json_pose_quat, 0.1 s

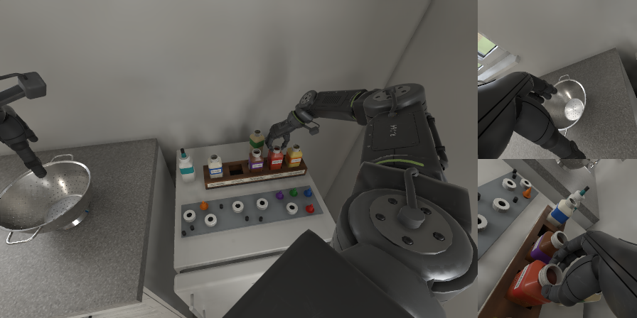R 447 -542 137, -1 1 -100, 63 77 0, 24, tips 12 20 104, 20 57 105, 5 57 105, -9 36 47, -18 34 43. L 510 31 447, 0 0 -100, -100 0 0, 81, tips 13 10 103, 18 -89 104, 3 -90 105, -11 -90 102, -24 -88 86. Base. Head -42 47. Camera 114 -56 692, 51 -45 -73, -67 -75 0
{"right": {"position": [0.447, -0.542, 0.137], "rotation": [0.003, -0.337, -0.942, -0.002], "gripper": 0.024, "thumb": [0.012, 0.020, 0.104], "index": [0.020, 0.057, 0.105], "middle": [0.005, 0.057, 0.105], "ring": [-0.009, 0.036, 0.047], "little": [-0.018, 0.034, 0.043]}, "left": {"position": [0.510, 0.031, 0.447], "rotation": [0.000, 0.708, -0.707, -0.001], "gripper": 0.081, "thumb": [0.013, 0.010, 0.103], "index": [0.018, -0.089, 0.104], "middle": [0.003, -0.090, 0.105], "ring": [-0.011, -0.090, 0.102], "little": [-0.024, -0.088, 0.086]}, "base": [0.000, 0.000, 0.000], "head": [-0.728, 0.819]}

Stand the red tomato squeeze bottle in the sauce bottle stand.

{"right": {"position": [0.446, -0.542, 0.131], "rotation": [0.002, -0.337, -0.941, -0.001], "gripper": 0.009, "thumb": [0.014, 0.038, 0.099], "index": [0.018, 0.047, 0.102], "middle": [0.005, 0.048, 0.102], "little": [-0.018, 0.035, 0.043]}, "head": [-0.726, 0.818]}
